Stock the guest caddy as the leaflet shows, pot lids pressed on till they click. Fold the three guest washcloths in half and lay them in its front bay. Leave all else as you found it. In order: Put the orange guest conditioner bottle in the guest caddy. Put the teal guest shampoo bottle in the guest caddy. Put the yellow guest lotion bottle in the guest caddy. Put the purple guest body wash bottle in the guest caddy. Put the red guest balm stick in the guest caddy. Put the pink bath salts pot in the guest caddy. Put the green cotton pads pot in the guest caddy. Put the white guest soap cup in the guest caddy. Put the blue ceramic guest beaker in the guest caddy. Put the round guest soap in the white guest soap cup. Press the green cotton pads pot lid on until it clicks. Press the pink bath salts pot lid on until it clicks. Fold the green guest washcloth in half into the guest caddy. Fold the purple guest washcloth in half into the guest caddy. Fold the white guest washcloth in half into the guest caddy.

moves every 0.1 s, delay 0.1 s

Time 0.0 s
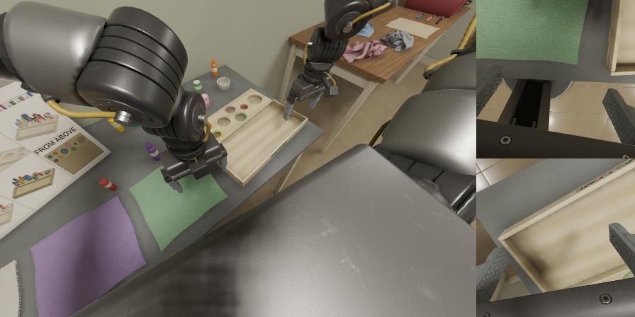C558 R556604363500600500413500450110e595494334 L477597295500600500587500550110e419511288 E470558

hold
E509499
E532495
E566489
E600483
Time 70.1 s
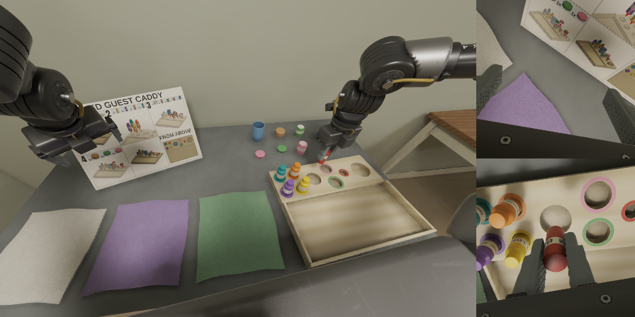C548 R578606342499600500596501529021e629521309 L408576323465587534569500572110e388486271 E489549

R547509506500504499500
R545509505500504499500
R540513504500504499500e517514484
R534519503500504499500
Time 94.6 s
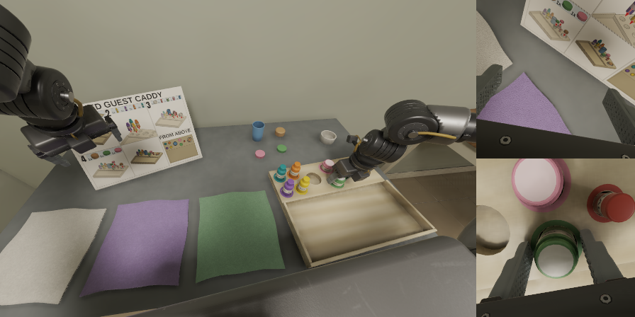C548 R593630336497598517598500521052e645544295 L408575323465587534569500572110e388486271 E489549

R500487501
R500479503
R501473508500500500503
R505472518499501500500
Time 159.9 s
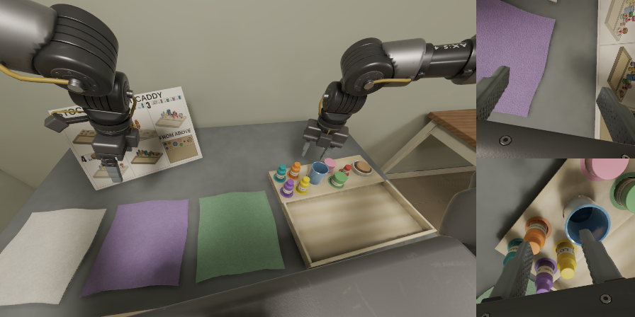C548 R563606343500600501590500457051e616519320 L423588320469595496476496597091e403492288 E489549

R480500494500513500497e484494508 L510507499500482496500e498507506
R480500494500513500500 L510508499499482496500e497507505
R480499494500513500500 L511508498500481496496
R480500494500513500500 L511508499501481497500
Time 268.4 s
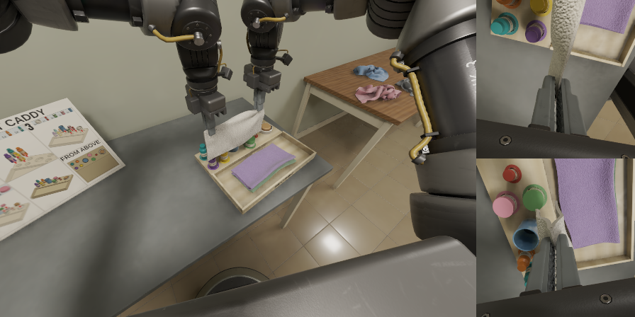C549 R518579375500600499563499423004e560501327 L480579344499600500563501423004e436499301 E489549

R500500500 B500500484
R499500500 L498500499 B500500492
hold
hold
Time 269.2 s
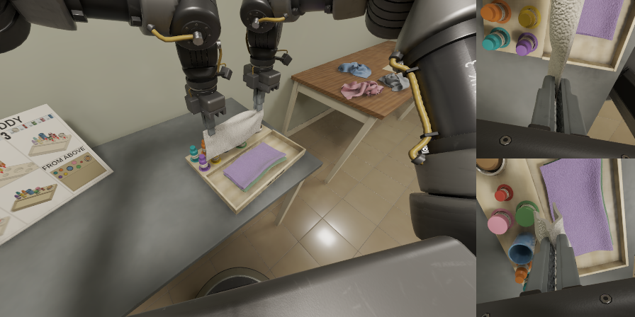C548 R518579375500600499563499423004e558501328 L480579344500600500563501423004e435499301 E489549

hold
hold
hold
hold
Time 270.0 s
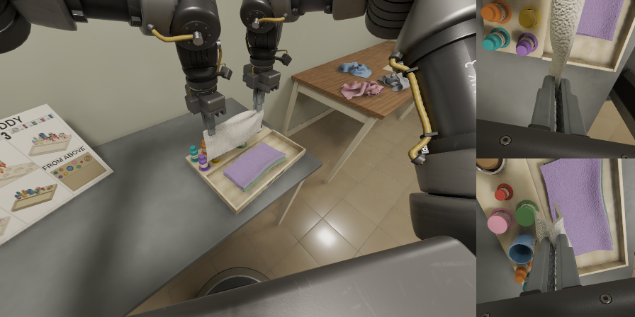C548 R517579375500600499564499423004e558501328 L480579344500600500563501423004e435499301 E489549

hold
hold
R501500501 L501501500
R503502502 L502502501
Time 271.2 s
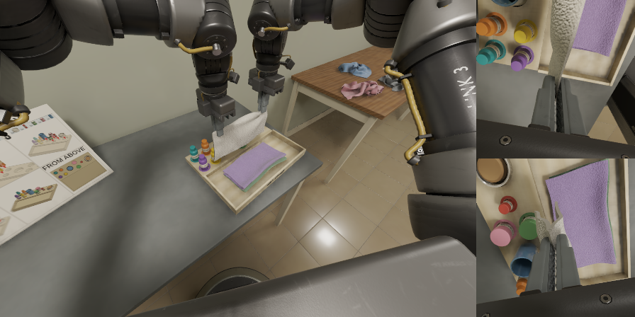C548 R523584381499600499566500425004e560505330 L487584349500600500566500425004e443504304 E489549

R508509509500499499500 L509508507500499500500
R507509508500499500500 L509509506500499500500
R505510506501499500500 L507511505
R505511505 L505512504
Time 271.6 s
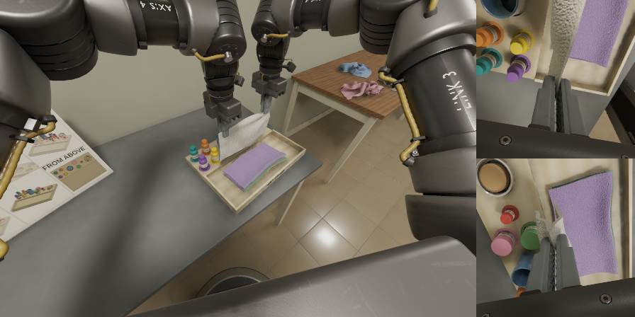C549 R526588384500600500567500426004e561508332 L490588352500600500567500426004e448508305 E489549

R503513503 L503512502500500500500
R502514502500500500500 L502513501
R500514501 L501515501
R501514501 L500515501
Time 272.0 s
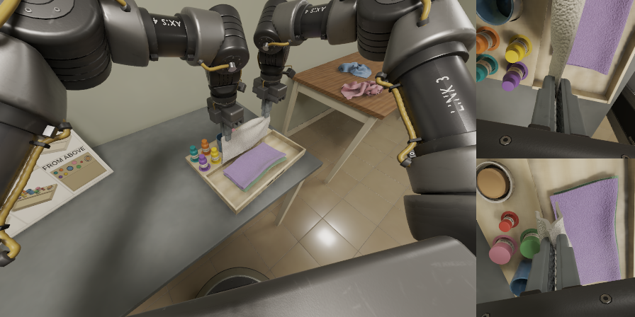C548 R527593385500600500567500426004e562511333 L491593352500600500567500426004e449511307 E489549

R501515500 L500515500
R501515500 L501514500
R501514500 L501514499
R502514500 L501514499
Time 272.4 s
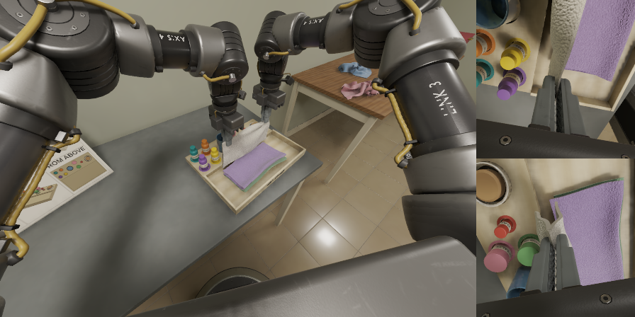C548 R527600385500600500568500426004e563515335 L492600353500600500567500426004e448516309 E489549

R503513498 L502513498
R504512496 L504513496
R506511493 L506511493
R507510492e514508503 L507510491
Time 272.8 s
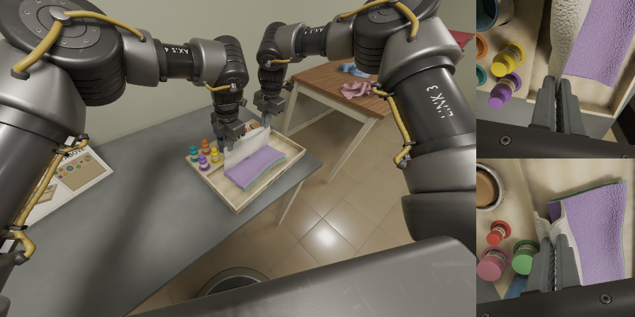C549 R529605384500600500568500426004e565517336 L493605352500600500567500426004e449518310 E489549

R508509492 L507510491
R508509492 L508510491
R508509491 L508509491e503502500
R508509491 L508508491
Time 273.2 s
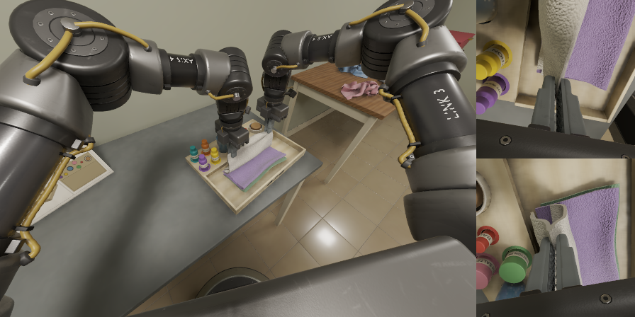C549 R532610380500600500568500426004e573520336 L496610348500600500567500426004e449521311 E489549

R508509491 L507508491
R508510492 L507509491
R507510492 L507510492
R507510492 L507510491
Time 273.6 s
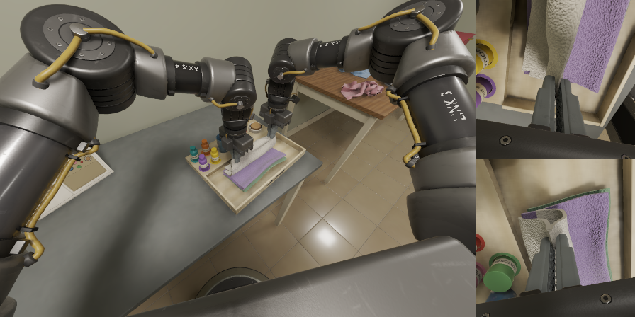C548 R535614377500600500568500426004e578522337 L500613344500600500567500426004e451523311 E489549

R507509492 L507510491
R508509492 L507510492
R508510492 L507510492
R507511492 L507510492
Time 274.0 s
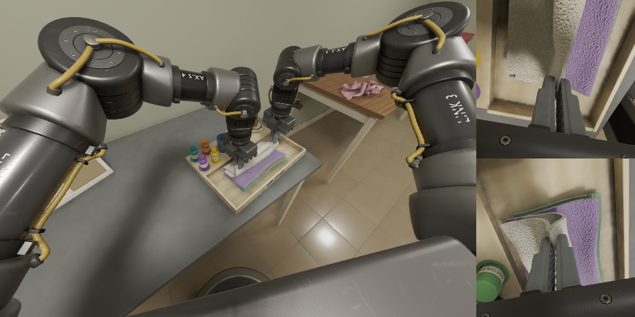C548 R538618373500600500568500426004e582524336 L503618341500600500567500426004e452526312 E489549

R507511492 L507510492
R507510493 L507511492
R507510493 L507511492
R507510492 L507511491
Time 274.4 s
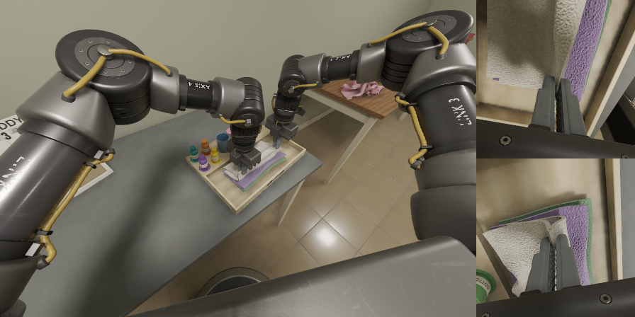C548 R541621371500600500567500426004e585526336 L505621338500600500567500426004e454528312 E489549

R507511492 L507510492
R507511493 L506510492
R507510494 L505510493
R505508495 L504509494
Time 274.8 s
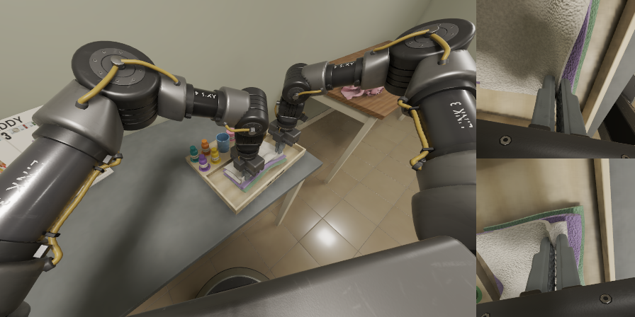C548 R543626368500600500568500426004e588528336 L508626335500600500567500426004e455531313 E489549

R504506496 L503506496
R503504497 L502504497
L501502498
hold
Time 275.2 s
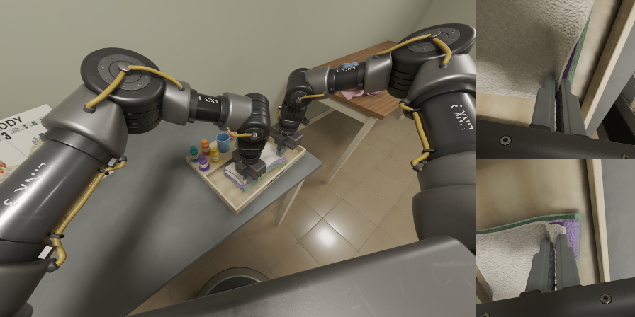C548 R545628366500600500567500426004e591530336 L509628334500600501567501426004e457533313 E489549

hold
R500501500500500499518 L500501499499500500518
hold
hold
hold
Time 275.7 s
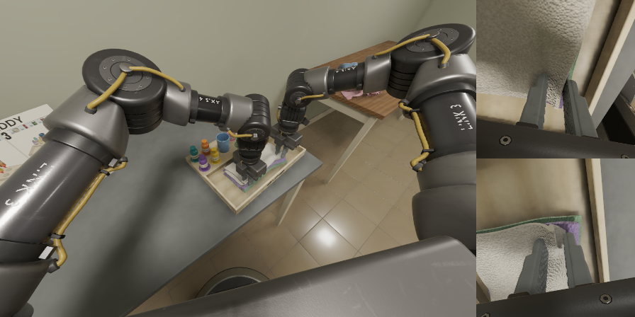C548 R545628366500600500567500426022e590530336 L509628334500600500567500426022e457533313 E489549

R500500500 L500499499
R502499498 L502499497
R504498496 L504497495
R506496494 L506496493
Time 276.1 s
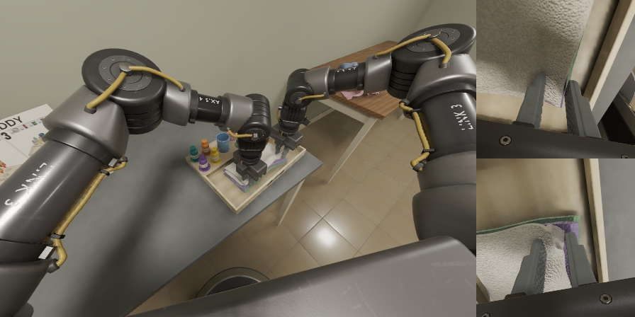C549 R546628365500600500567500426022e591530335 L510628332500600500567500426022e457533313 E489549

R506492493 L506491493e503491497
R505486495 L504485494e502486496
R502482497 L501480497
R500481498 L499480499
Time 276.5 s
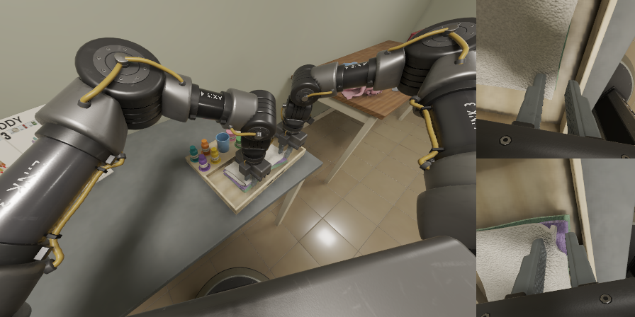C548 R548623363500600500567500426022e594526334 L512622330500600500567500426022e458528311 E489549

R498481499e499486496 L498480500
R498481500e498486496 L497480501
R497481501e497487496 L496479500
R497481501e497488496 L495480500
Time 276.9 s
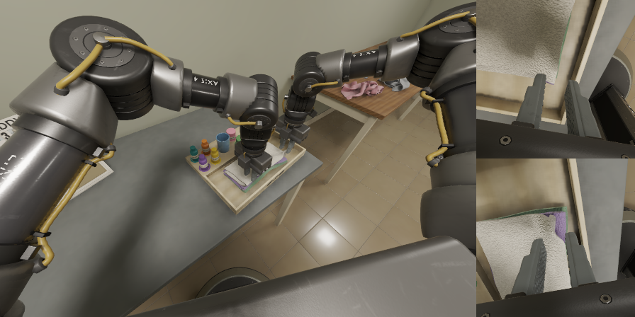C548 R547615363500600500567500426022e594521332 L511614330500600500567500426022e456523310 E489549

R496481501500501500505 L493480500500500500508
R495481502 L491481499
R495483502500500500513 L490483498499500500509
R495482503 L489483498
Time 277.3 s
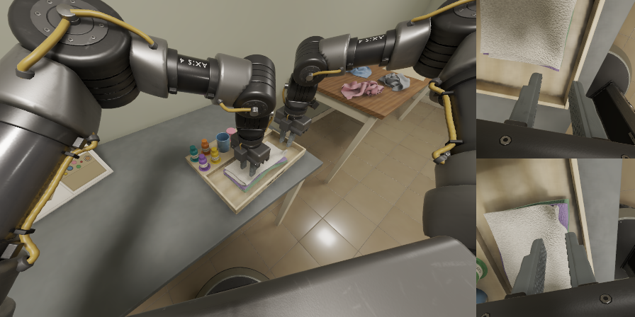C548 R546608364500600500567500426029e593517331 L508607330500600500567500426036e453518309 E489549

R494482503500500500507 L488483497500500500507
R493482503 L488483497
R493482503500500500508 L487484498500500500507
R494482503 L488483498
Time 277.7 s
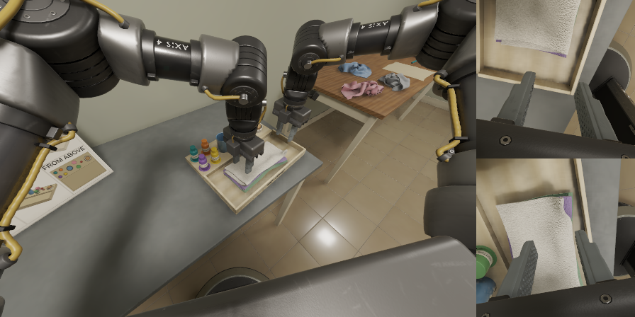C548 R543600365500600500567500426050e590512330 L503599329500600500567500426051e447513308 E489549

R494483503499500500507 L488483498500500500507
R494482503 L488483497e488485494
R493482504500500500508 L488483497500500500508
R493482503 L488483497
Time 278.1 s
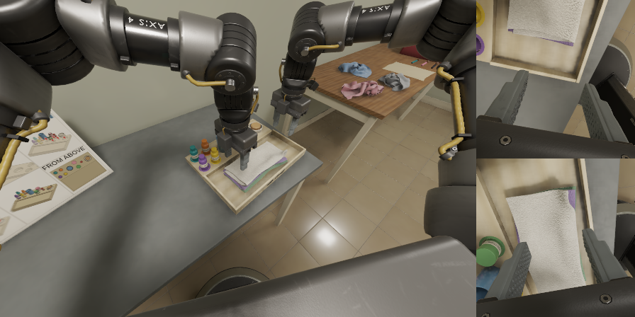C548 R540593367500600500567500426065e587509329 L498592328500600500567500426066e441507306 E489549

R494483503500500500507 L488483498499500500507e490484491
R494482503 L488484498
R494483503500500500506e489487495 L489485498500500500505
R495485503e489486495 L490486498
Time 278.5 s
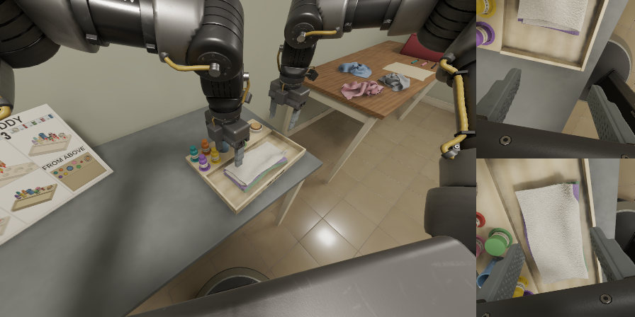C548 R538586368500600500567500426078e583504327 L493586327500600499567499426078e437502302 E489549

R496488503e491489495 L492488498
R497492501 L495492498
R499496501 L497496500
hold
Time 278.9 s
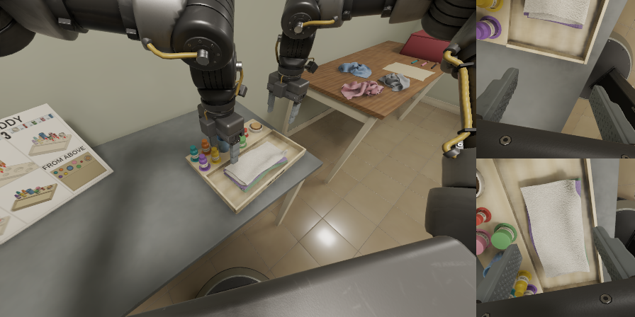C548 R537582369500600500567500426078e581501326 L490582327501600500567499426078e434499301 E489549

R500500500
hold
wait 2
R501503500
R503506500500500500491
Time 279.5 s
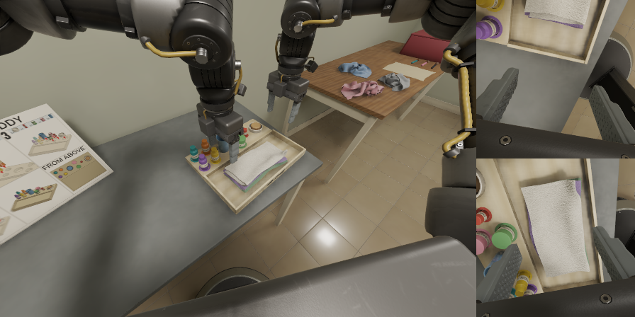C548 R537582369500600500567500426078e581501326 L490582327500600500567499426078e434499301 E489549

R505511499
R506515499500500500481
R507520498
R508522498500500500489
